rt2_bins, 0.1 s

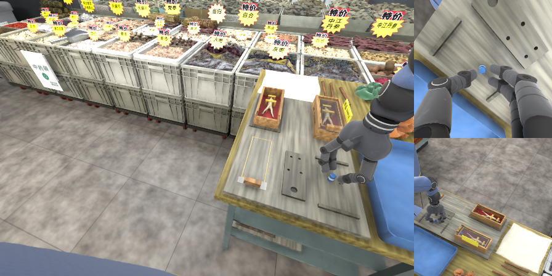R 620 -97 56, -4 5 -100, 58 82 2, 23, tips 0 -23 177, 15 22 178, -15 22 178. Base. Camera 125 41 522, 60 40 -69, 55 -84 -1

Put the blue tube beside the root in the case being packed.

0 128 128 128 128 128 128 229 128 132 128 128 123 128 128 124 128 128 128 128
